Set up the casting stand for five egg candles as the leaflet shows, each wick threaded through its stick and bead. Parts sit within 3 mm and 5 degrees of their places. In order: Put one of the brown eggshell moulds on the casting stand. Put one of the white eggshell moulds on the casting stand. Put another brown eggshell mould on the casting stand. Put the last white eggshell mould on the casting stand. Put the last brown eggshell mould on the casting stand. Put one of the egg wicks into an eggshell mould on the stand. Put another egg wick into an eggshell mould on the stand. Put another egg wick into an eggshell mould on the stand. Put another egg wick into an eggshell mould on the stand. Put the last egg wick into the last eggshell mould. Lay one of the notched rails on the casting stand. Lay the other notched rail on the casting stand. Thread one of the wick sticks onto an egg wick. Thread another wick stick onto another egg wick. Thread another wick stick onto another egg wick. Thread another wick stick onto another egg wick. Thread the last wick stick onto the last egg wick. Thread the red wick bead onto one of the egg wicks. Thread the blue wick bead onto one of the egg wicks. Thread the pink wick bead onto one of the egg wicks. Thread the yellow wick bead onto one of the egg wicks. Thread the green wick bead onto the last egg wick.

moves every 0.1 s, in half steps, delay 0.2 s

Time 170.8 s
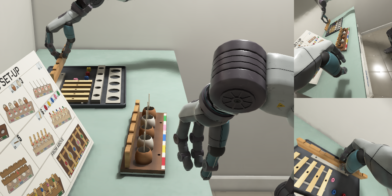C522 R423604615499600500400499495006t521544652i533571654m509570654e549522671 L527601418500600501541500409020t521462653i530422655m506422654e644562388

R578490432e517496521
R578492428498502498500e514496514
R580494428e510498510
R580494428498502500500e506500506
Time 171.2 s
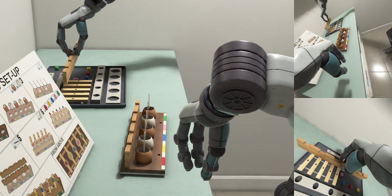C522 R438599602498600499400498496006t521544652i533571654m509570654e553521676 L527601418500600501541500409020t521462653i530422655m506422654e644562388

R580494428
R580494426
R580494426500502498500
R578494426e488504488
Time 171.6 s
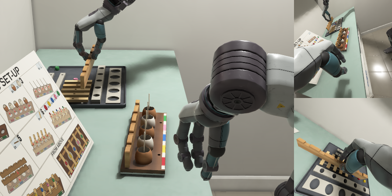C522 R456598586497600498400497498006t522544652i533571654m509570654e554522678 L527601418500600501541500409020t521462653i530422655m506422654e644562388

R576494424498502498500e483502481
R572494420e477506475
R569492418e471510465
R565492414500502500500e465512457
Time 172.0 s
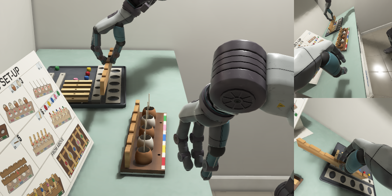C522 R475596568498600497400498500006t521544652i533571654m509570654e551523674 L527601418500600500541500409020t521462653i530422655m506422654e644562388

R561490412e462512447
R559494410498502500500e458514441
R557492408e456514435
R559494410e456516427
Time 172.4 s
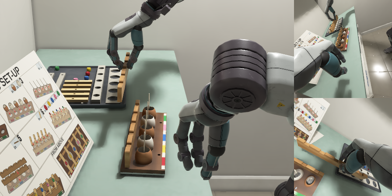C522 R487595551497600497400497501006t521544652i533571654m509570654e543526663 L527601418500600500541500409020t521462653i530422655m506422654e644562388

R557490408500502500500e458514421
R555490410498504500500t502520493i498488495e459514415
R555500414e462518417
R550508421e470522421
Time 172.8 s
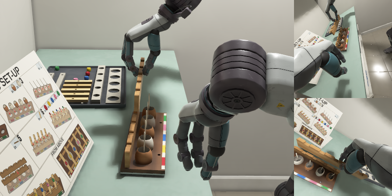C522 R499593531496600496400497503006t522544652i533571654m509570654e534529646 L527600418500600500541500409020t521462653i530422655m506422654e644562388

R540516435e480524431
R531532451500502500500e488528446
R521552469e495534462
R511556480498500502500e501532478
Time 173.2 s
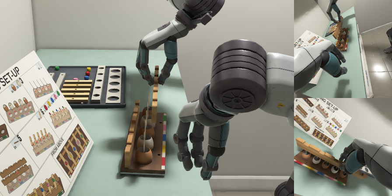C522 R509596516497600496400497504006t521544652i533570654m509570654e529535631 L527601418500600500541500409020t521462653i530422655m506422654e644562388

R506560490e504530490
R502556498e506528496
R500544502
R500532500
